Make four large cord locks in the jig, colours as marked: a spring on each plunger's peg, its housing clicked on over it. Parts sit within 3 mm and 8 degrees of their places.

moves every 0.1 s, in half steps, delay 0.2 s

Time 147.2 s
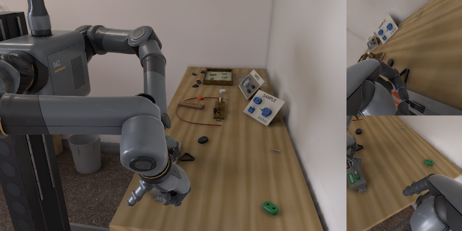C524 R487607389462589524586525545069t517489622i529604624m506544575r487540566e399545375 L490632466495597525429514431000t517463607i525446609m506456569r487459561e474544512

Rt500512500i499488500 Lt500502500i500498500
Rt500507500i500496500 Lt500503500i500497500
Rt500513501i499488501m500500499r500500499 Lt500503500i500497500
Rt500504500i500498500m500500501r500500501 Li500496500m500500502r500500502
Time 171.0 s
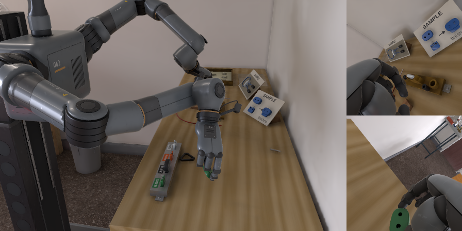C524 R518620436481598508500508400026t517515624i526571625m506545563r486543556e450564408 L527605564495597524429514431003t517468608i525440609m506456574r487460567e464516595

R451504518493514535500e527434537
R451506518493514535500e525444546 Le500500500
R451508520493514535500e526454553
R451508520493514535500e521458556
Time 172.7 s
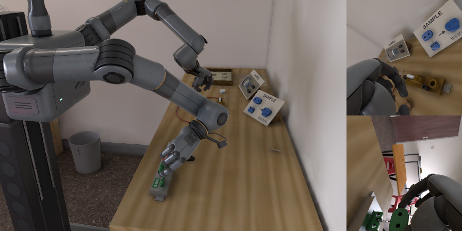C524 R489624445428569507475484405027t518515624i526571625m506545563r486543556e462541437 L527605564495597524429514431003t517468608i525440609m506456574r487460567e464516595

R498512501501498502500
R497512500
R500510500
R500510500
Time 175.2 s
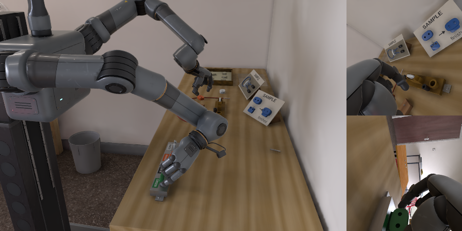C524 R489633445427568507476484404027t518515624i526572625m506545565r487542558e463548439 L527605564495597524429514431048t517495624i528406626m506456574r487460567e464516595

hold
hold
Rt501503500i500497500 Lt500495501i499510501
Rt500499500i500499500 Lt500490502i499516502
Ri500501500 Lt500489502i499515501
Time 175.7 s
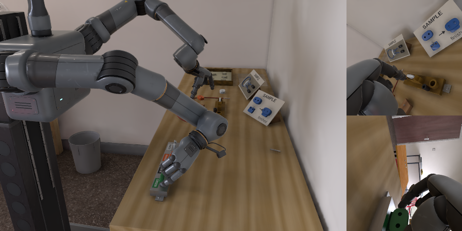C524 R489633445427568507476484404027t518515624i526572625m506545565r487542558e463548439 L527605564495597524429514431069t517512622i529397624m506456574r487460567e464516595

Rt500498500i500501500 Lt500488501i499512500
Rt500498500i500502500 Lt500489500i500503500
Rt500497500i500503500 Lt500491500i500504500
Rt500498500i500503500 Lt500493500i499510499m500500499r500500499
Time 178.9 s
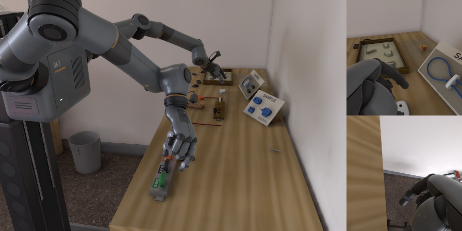C524 R496606428459590485551509414034t517511624i527581625m506544575r487540567e440510411 L563624660561579491489497401039t516492623i527416625m506456575r487460566e458546612

L481538526493492487500
L489522513495494493500
L495508503
hold
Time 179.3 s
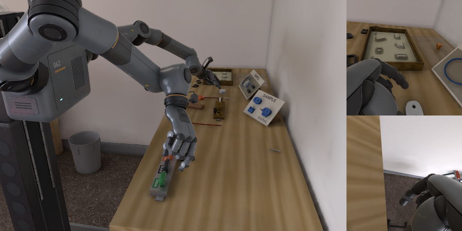C524 R496606428459590485551509414034t517511624i527581625m506544575r487540567e440510411 L559632666569571491496491400039t516492623i527416625m506456575r487460566e457552613

hold
hold
L504508499t501498500i500501500
L510516497t501494500i500506500m500500499r500500499
L515524494t500497500i500502500m500500499r500500501
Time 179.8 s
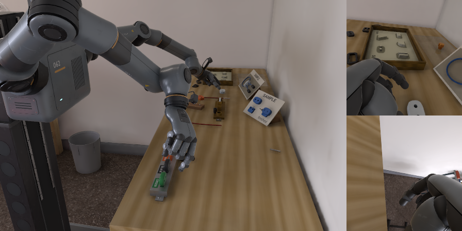C524 R496606428459590485551509414034t517511624i527581625m506544575r487540567e440510411 L559632666569572491496492400039t516492623i527416625m506456575r487460566e458553612

R502500499 L518526494t500497500i500503500r500500501
L517524496500502500500t500492500i499507499m500500498r500500498
L510518497t500500501i500501500m500500501r500500499
L504512499t500502500i500498500m500500501r500500501
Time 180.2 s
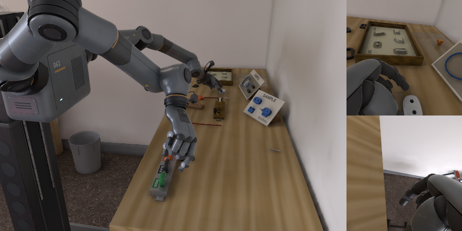C524 R496606428459590485551509414034t517511624i527581625m506544575r487540567e440510411 L563638665569572491496491400033t517488623i527420625m506456574r487460567e460560610

L503506500r500500501
Lr500500501
Lt499502500
Lt498502500
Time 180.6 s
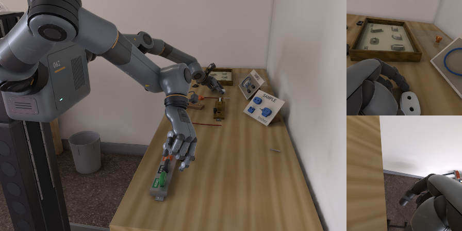C524 R496606428459590485551509414034t517511624i527581625m506544575r487540567e440510411 L564640665569572491495491400032t518487623i527420625m506456575r487460567e460563609

hold
Lt499498500i500503500
Lt499495500i500505500
hold
Li500505500
Lt499496500i500504500
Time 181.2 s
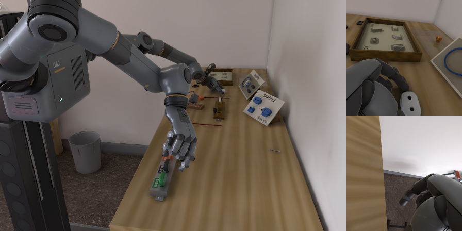C524 R496606428459590485551509414034t517511624i527581625m506544575r487540567e440510411 L564640665569572490495491400030t518486623i526423625m506456575r487460567e460563609

Li500504500
Lr500500499
Lt499491499i499507499m500500497r500500497
Lt500486498i499511498
Lm500500497r500500497
Lt500484498i499512498m500500497r500500497
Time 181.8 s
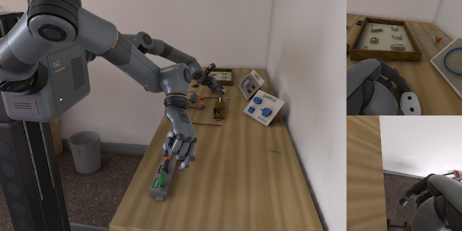C524 R496606428459590485551509414034t517511624i527581625m506544575r487540567e440510411 L564640665569572490495491400027t518485624i526427625m506456573r487460565e460563609

Lt500485498m500500497r500500497
Li499512497m500500497r500500497
Lm500500497r500500497
L502494499
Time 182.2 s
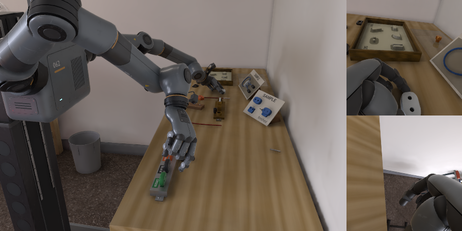C524 R496606427459590485551509414034t517511624i527581625m506544575r487540567e440510411 L564639665569571490495491401026t518484624i526427625m506456569r487460561e460563609

L501484494501498502500m500500497r500499498
L497470485501492504500
L489460474500486507500t503486498m500500497r500499498
R499500498502500499500 L482456461501478512500
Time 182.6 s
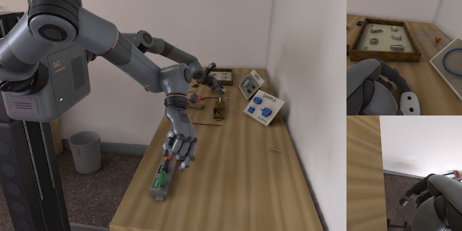C524 R496606428459590485551509414034t517511624i527581625m506544575r487540567e440510411 L564638664569572491497491400025t516483623i526427625m506456566r487459558e462557609

L478456449500470514500
L478456442502466516500i499513497m500499499r500499499e499448496
L477460437502466516500
L477464437500466517500
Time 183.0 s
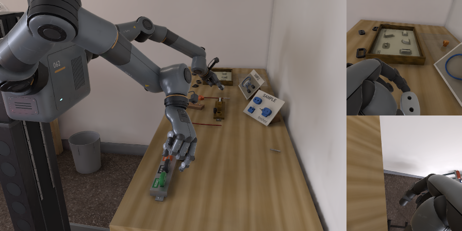C524 R496606428459590486551509414034t517511624i527581625m506544575r487540567e440510411 L560629655563578503515492402025t516483623i526427625m506456564r487458557e462543608

L478470435498466518500
L478474435496466518500
L479480436494464516500t504485498
L479484436493466517500
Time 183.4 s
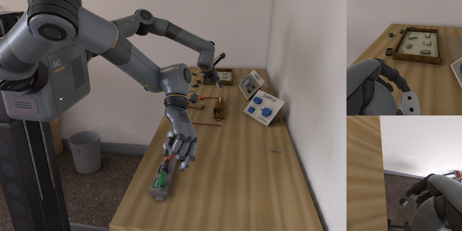C524 R496606428459590486551509414034t517511624i527581625m506544575r487540567e440510411 L554622642550585517540495409025t516483623i526427625m506455563r486458556e465538605

L478484435493466517500
L476486436492466516500
L477488437490466514500
L477492437489464515500
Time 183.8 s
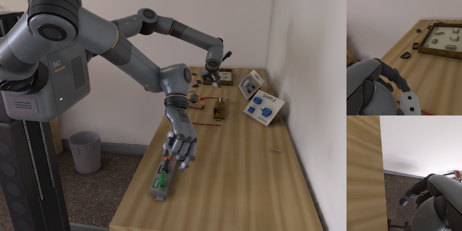C524 R496606428459590486551509414034t517511624i527581625m506544575r487540567e440510411 L549618628534591524563497422026t517483624i526427625m506455563r486457556e470537599

L477494437488464514500
L477496437488466514500
L476496439488466514500e521512470
L477496440488466511500e517508473
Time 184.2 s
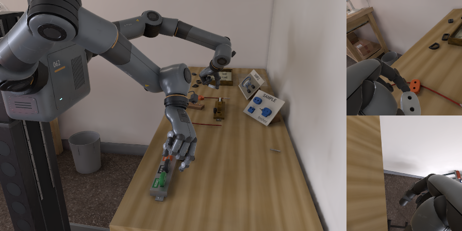C524 R496606428459590486551509414034t517511624i527581625m506544575r487540567e440510411 L543617615519596523581498441026t518483624i526427625m506455563r486457556e475540593

L480496441487466509500
L477498440484466509500
L475500441483468507500
L477500443485468506500
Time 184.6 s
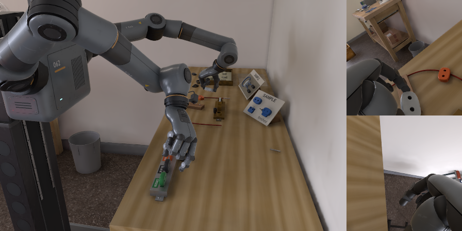C524 R496606428459590486551509414034t517511624i527581625m506544575r487540567e440510411 L538616601505598516593501464026t518483624i526427625m506455563r486457556e478543588

L477500443485466506500
L475500441482466506500
L474500443482466506500
L474502443482466503500
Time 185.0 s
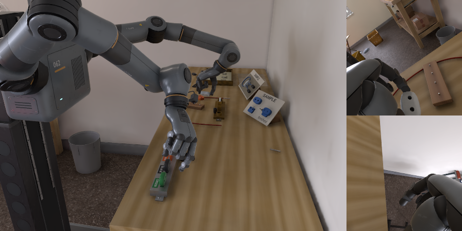C524 R496606428459590486551509414034t517511624i527581625m506544575r487540567e440510411 L533616588498600505599503488026t518483624i526427625m506455563r486457556e477545590

L474502443483466500500
L474500443483466500500
L474500443483466500500
L474502443482466498500
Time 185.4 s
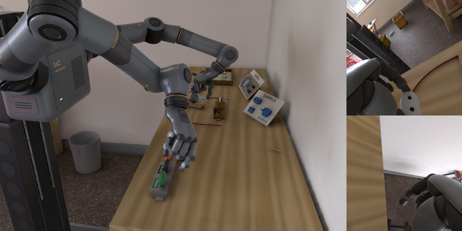C524 R496606428459590486551509414034t517511624i527581625m506544575r487540567e440510411 L527616575496600492599505513026t518483624i526427625m506455563r486457556e474546595

L473502441480466497500
L473502441482466496500
L473502441482466496500
L473502441483466493500
